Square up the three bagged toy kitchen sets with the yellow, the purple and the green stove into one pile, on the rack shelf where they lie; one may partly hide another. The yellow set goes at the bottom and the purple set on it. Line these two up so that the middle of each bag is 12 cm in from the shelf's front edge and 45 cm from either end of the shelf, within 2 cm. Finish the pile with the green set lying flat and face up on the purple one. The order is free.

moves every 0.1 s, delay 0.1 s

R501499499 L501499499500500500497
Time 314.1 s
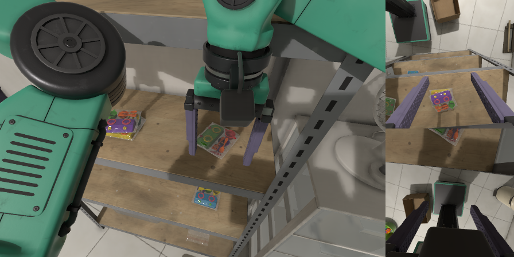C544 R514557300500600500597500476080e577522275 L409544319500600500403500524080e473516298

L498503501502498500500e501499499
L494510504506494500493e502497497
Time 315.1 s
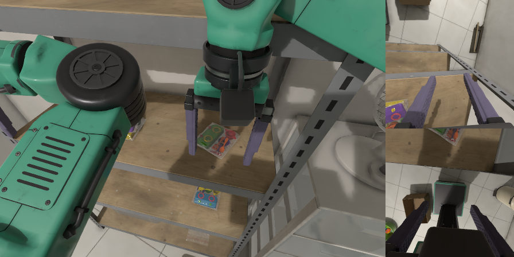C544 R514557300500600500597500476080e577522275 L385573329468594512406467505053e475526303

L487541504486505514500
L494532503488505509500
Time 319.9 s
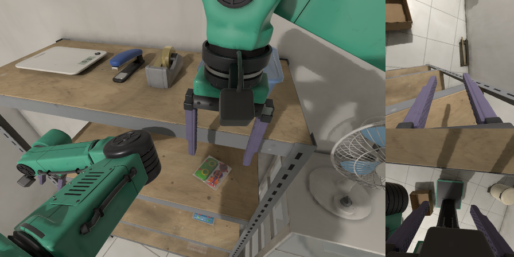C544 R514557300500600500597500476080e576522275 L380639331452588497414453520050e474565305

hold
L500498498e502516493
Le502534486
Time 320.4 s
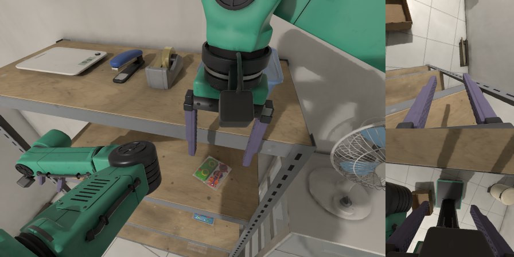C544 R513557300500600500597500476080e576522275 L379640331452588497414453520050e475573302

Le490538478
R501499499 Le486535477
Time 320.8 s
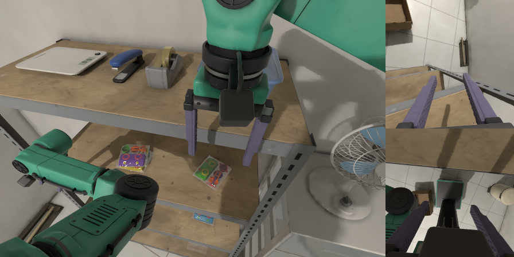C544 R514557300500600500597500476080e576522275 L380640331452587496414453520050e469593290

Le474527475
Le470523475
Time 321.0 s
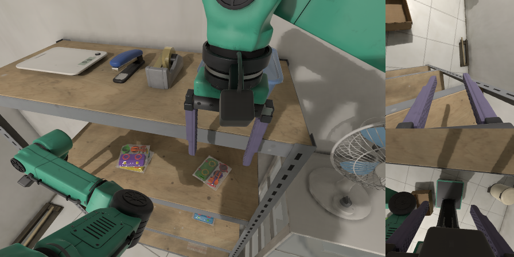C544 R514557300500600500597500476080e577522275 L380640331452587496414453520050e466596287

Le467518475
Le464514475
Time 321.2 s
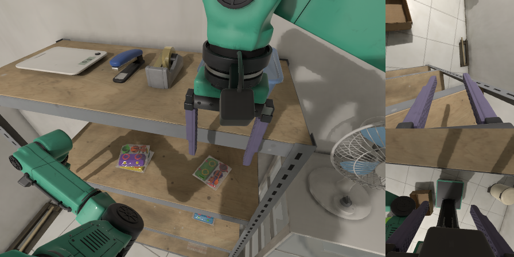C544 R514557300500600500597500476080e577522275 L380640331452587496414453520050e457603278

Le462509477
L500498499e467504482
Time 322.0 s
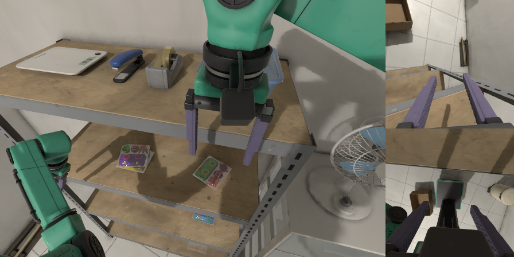C544 R514557300500600500597500476080e577522275 L380640331452588496414453520050e444606270

L509498503497508502500e511501502
L515499506495515502500e520502502
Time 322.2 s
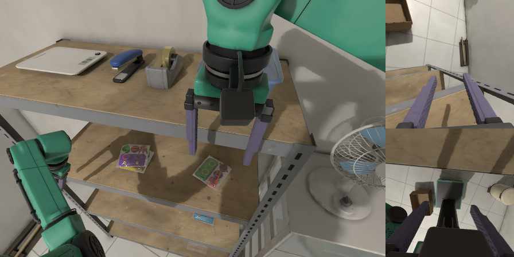C544 R514557300500600500597500476080e577522275 L380640332451587497414453522050e444606270

L522499510493520503500e524502501
L527498513492524505500e524502499
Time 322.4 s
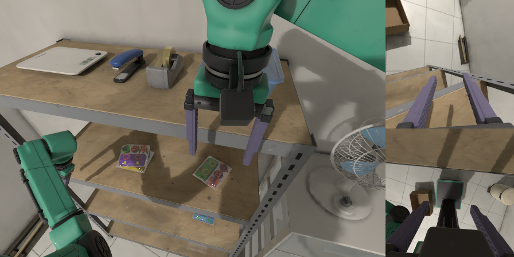C544 R514557300500600500597500476080e577522275 L384640333450587499418453533050e449606271

L530499515490527506500
L531499515490527506500
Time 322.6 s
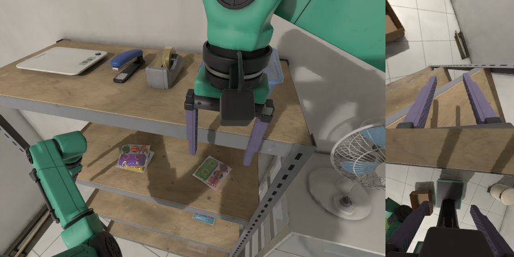C544 R514557300500600500597500476080e577522275 L389640336447585503427453550050e454607270

L532499516490527506500
L534499516489528506500
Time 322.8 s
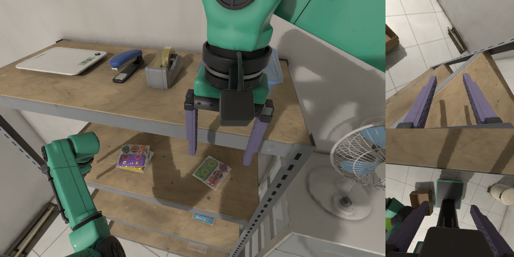C544 R514557300500600500597500476080e576522275 L397640341444582509446455571050e456608267

L535498517490528507500e499502494
L536498518490527508500e497502495
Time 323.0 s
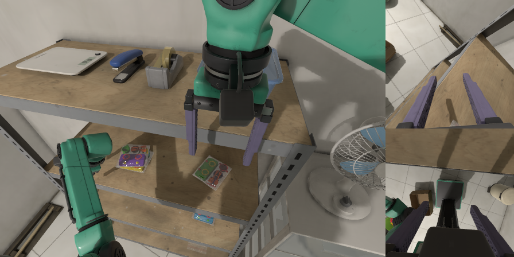C544 R514557300500600500597500476080e577522275 L403640344443581513460459582050e457608266

L536499519490527508500
L537499519490527508500
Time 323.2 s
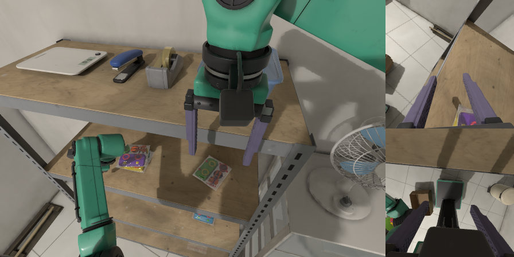C544 R514557300500600500597500476080e576522275 L413639349440578520486465593050e456609265

L538498519490526509500
L540497519490526510500
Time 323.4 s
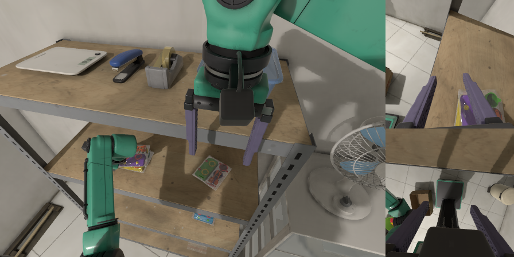C544 R514557300500600500597500476080e576522275 L421639353440576526507473596050e457609265

L541497520490527510500e499497507
L539497519491525510500e498497509
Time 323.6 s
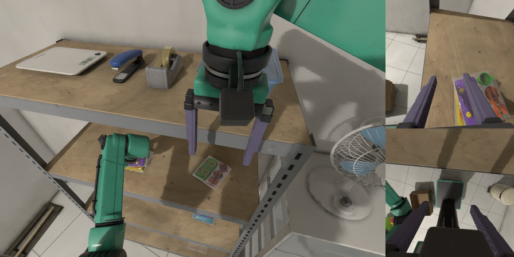C544 R514557300500600500597500476080e576522275 L428639357440574531523479595050e457608266

L536498517492523509500e500497509
L530498514494518507500
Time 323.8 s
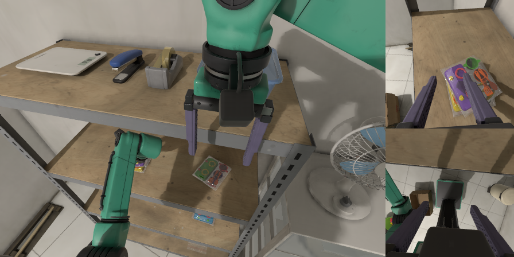C544 R514557300500600500597500476080e576522275 L436639361440571537542489590050e456608267

L522498510496513505500
L513498505498508503500
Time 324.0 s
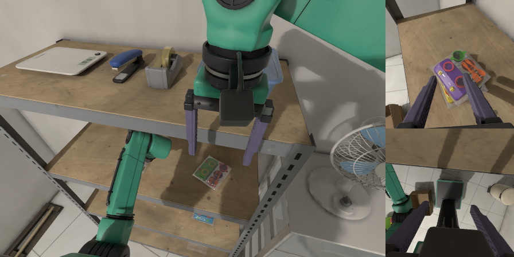C544 R514557300500600500597500476080e576522275 L443638365442570541555497583050e457607269

L505499501
L501499499500501500500
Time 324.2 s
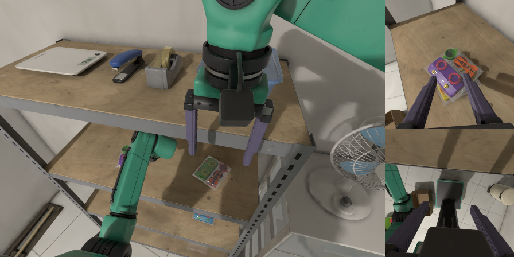C544 R514557300500600500597500476080e576522275 L446638366443569544561500579050e457607270

hold
L499499499
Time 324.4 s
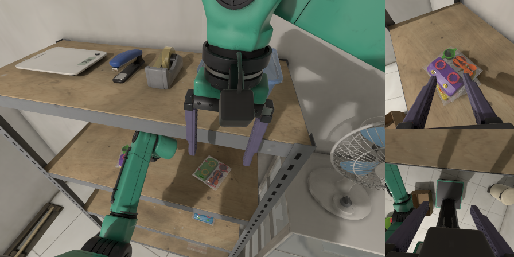C544 R514557300500600500597500476080e576522275 L447638366443569544561500579050e457607270

L494502503500501500500
L488506508500502499500
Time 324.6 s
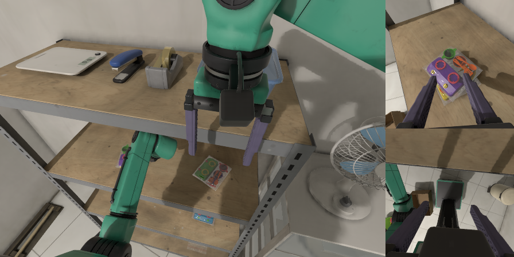C544 R514557300500600500597500476080e576522275 L447638366443569544561500579050e457607270

L482509514500503499500
L478511517499504499500
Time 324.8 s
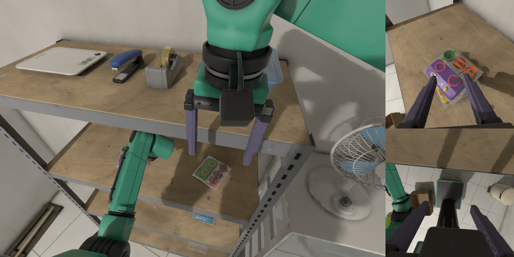C544 R514557300500600500597500476080e576522275 L443640369444570545563500578050e455606272

L480513516499504499500
L484515512500503499500e499497507
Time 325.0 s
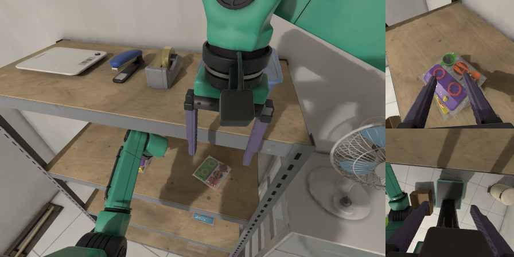C544 R514557300500600500597500476080e576522275 L439642372445570546565500576050e454606273

L490515507e503498504
L496514503
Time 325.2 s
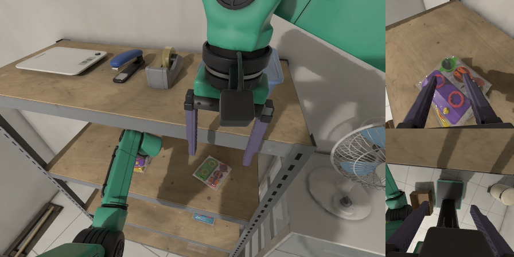C544 R514557300500600500597500476080e577522275 L436646375447571546566500575050e454605274

L501509499
L505505496
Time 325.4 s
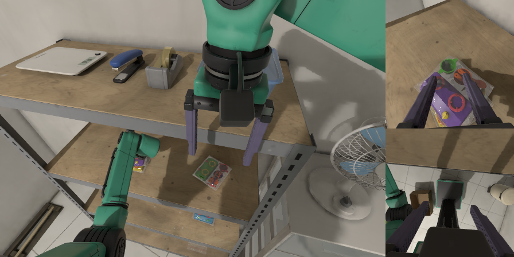C544 R514557300500600500597500476080e576522275 L434649377447570547566500575049e454605275

L513504492499502499500
L523504486499504499500
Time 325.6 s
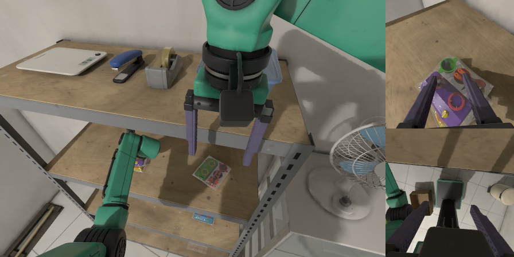C544 R514557300500600500597500476080e576522275 L435649377447570548566500575049e454605275

L530504482499505499500
L533503480499506499500
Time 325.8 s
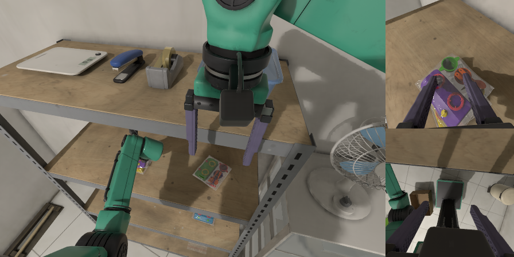C544 R514557300500600500597500476080e577522275 L439649374448570549569500573050e456606272

L532503479499505499500
L530502481499505499500e505505485
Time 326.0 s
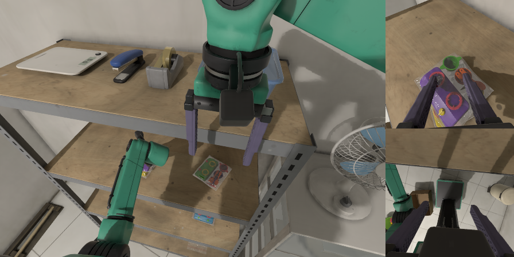C544 R514557300500600500597500476080e576522275 L447650369451570552573500569050e458608265

L521496485e502503490
L510488490
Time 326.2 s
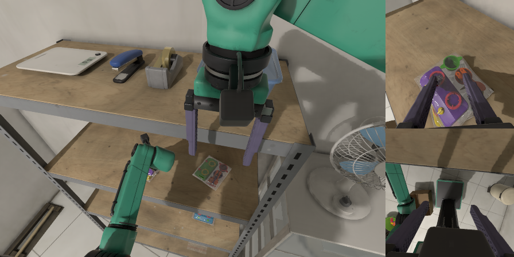C544 R514557300500600500597500476080e576522275 L453649366453570553575500566050e458609263

L512483489
L521482482500500500500
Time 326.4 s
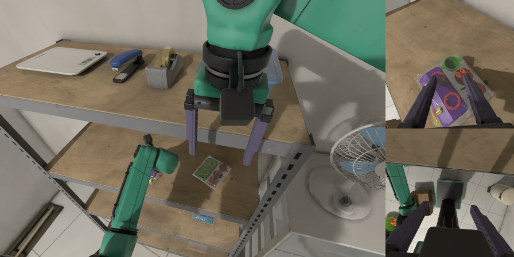C544 R514557300500600500597500476080e576522275 L454646364453571553575500566050e459609261

L526484479
L524488481
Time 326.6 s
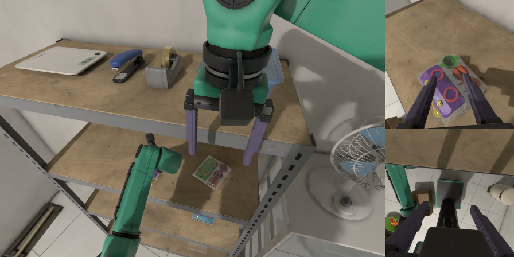C544 R514557300500600500597500476080e576522275 L460642360454571553575500566050e462610258

L516493488
L506497495
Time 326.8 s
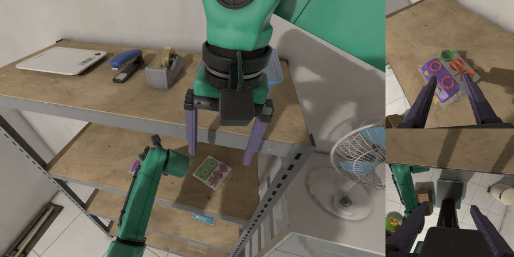C544 R514557300500600500597500476080e576522275 L464641357454571553575500566050e463610257

hold
hold
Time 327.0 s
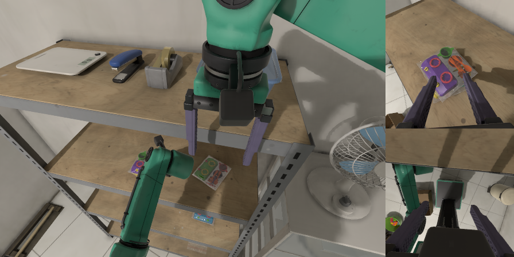C544 R514557300500600500597500476080e576522275 L465640356453571553575500566050e463610257

hold
hold
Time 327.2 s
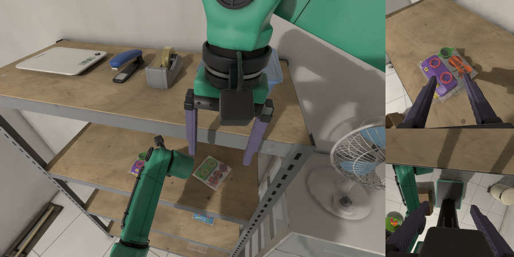C544 R514557300500600500597500476080e576522275 L465640356453571553575500566050e464610257

hold
hold
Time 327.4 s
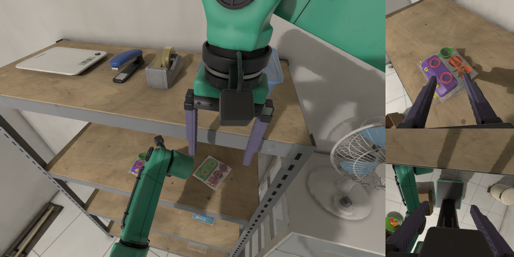C544 R514557300500600500597500476080e576522275 L465640356453571553575500566050e464610257

L500500498
hold
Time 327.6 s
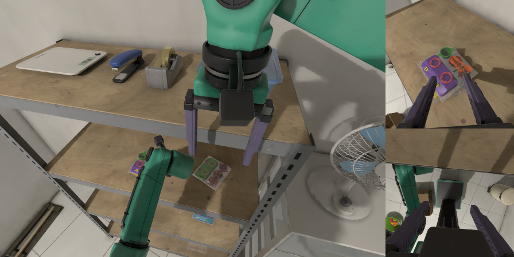C544 R514557300500600500597500476080e576522275 L465640356453571553575500566050e464610257

L500499499
hold
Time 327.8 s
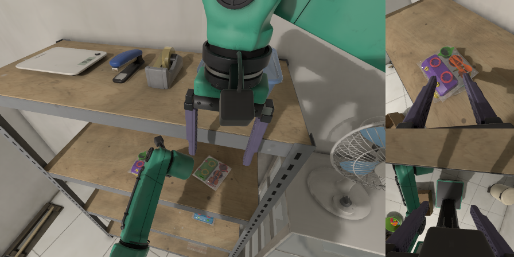C544 R514557300500600500597500476080e576522275 L465640356453571553575500566050e464610257

L503499499500501500500
L513500498500505500500e497500500
